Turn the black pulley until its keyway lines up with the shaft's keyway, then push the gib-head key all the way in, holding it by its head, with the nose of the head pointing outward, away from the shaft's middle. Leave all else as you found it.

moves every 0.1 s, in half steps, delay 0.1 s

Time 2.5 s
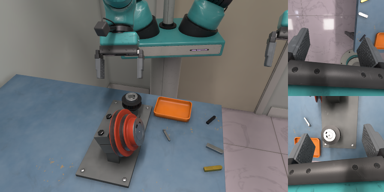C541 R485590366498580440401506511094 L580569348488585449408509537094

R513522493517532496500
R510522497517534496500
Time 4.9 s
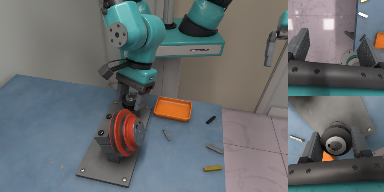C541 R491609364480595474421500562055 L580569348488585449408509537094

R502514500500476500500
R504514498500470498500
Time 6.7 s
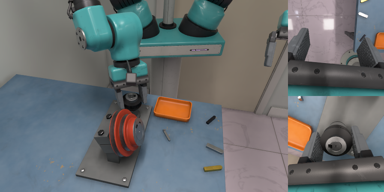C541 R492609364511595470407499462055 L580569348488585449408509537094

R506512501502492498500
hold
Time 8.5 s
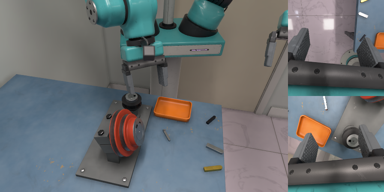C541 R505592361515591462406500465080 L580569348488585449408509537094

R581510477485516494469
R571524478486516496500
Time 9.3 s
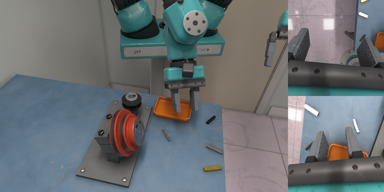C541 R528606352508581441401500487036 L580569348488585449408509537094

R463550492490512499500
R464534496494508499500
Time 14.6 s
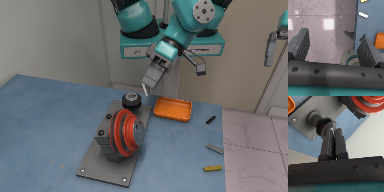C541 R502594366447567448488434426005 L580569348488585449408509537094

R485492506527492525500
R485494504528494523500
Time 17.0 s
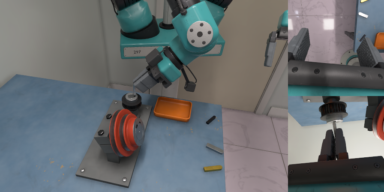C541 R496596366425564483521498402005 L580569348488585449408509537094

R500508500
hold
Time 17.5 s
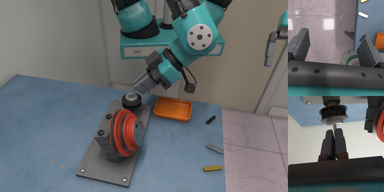C541 R496597366425564483521498402005 L580569348488585449408509537094

R500506500
R500508500
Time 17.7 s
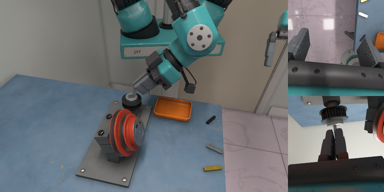C541 R496598366425564483521498402005 L580569348488585449408509537094

R500508500500500498500
R500508500501500492500
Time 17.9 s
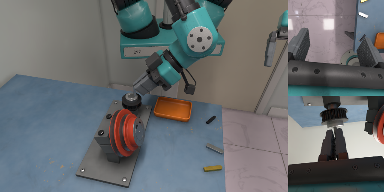C541 R496598366425564483521498402005 L580569348488585449408509537094

R502506500502500486500
R502508500502500484500
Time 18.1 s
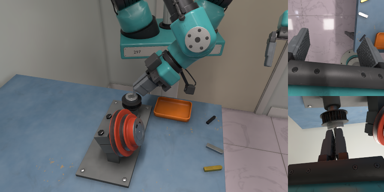C541 R496599366428567483520498402005 L580569348488585449408509537094

R502510500504500482500
R502510500504500480500
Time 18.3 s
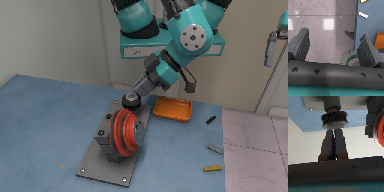C541 R496600366431571484521498402005 L580569348488585449408509537094

R502510500504500478500
R502512500504500478500
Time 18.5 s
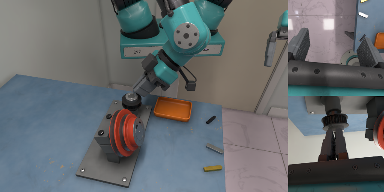C541 R497600366436576485520498402005 L580569348488585449408509537094

R502512500504498478500
R500514500
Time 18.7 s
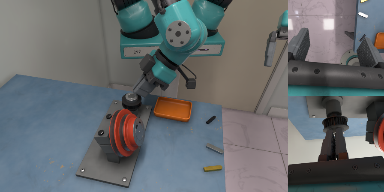C541 R497601366442580486520498402005 L580569348488585449408509537094

R500516500
R500518500
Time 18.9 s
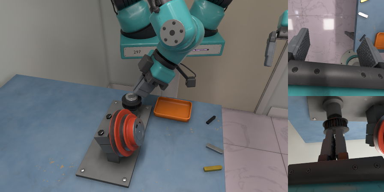C541 R497602366445582486521498402005 L580569348488585449408509537094

R498516500
R500512500
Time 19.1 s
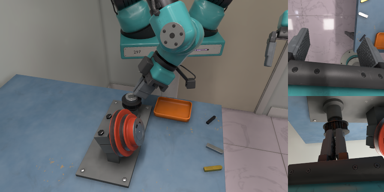C541 R497603366445582486521498402005 L580569348488585449408509537094

hold
R498512500502500496500
hold
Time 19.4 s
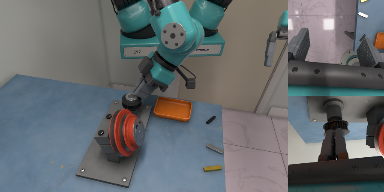C541 R497603366445582486521498402005 L580569348488585449408509537094

hold
R500508500
R500504500500500498520
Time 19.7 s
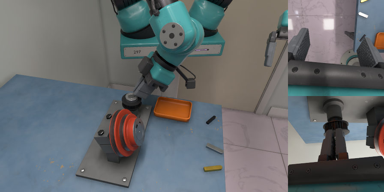C541 R497603366445582487521498402005 L580569348488585449408509537094

hold
R498502500
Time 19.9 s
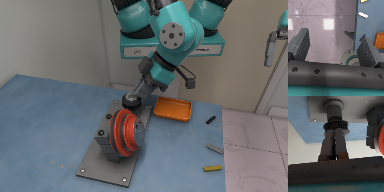C541 R497603366445582487521498402009 L580569348488585449408509537094

hold
R500496500500500498511
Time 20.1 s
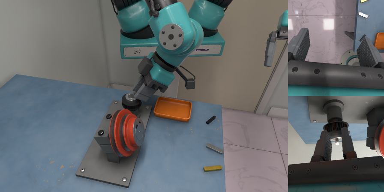C541 R497603366445583487521498402025 L580569348488585449408509537094

R504486500501500494500
R508470503503500490528
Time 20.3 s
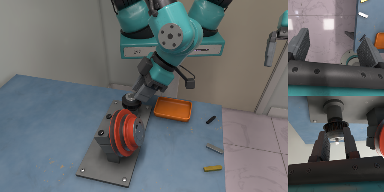C541 R497603366446583487521498402034 L580569348488585449408509537094

R516448504504500486500
R528432505506500481540
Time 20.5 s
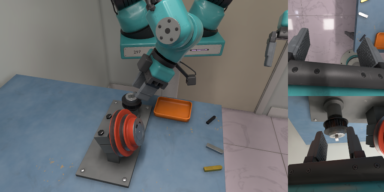C541 R497600367449585488521498402045 L580569348488585449408509537094

R534432506506500479500
R535440508506500479531
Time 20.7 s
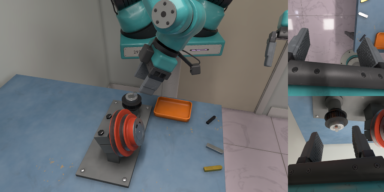C541 R500593367455589489521499402063 L580569348488585449408509537094

R527458507506500483500
R516474504503500488500
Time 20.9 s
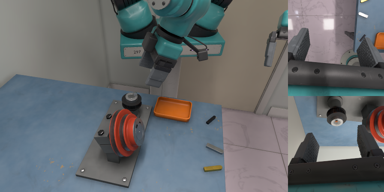C541 R504586368462592491521499402081 L580569348488585449408509537094

R508490501
hold
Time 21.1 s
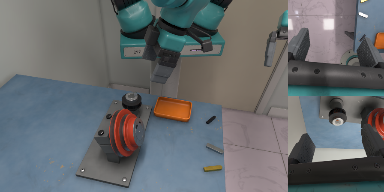C541 R506583368466594493521500402094 L580569348488585449408509537094

hold
hold
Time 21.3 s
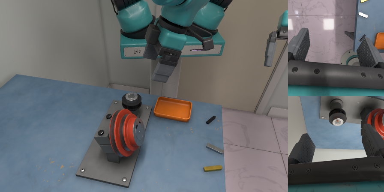C541 R506582369467594493521500402094 L580569348488585449408509537094

hold
hold
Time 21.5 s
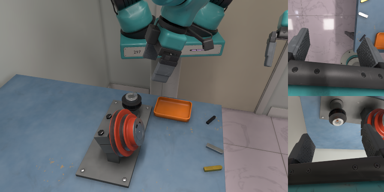C541 R506582369467594493521500402094 L580569348488585449408509537094

hold
hold
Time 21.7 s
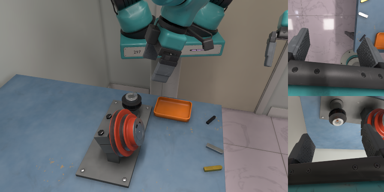C541 R506582369467594493521500402094 L580569348488585449408509537094

hold
hold
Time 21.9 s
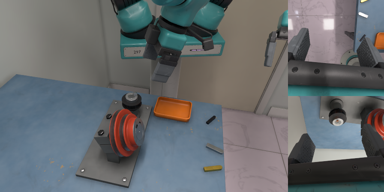C541 R506582369467594493521500402094 L580569348488585449408509537094

done
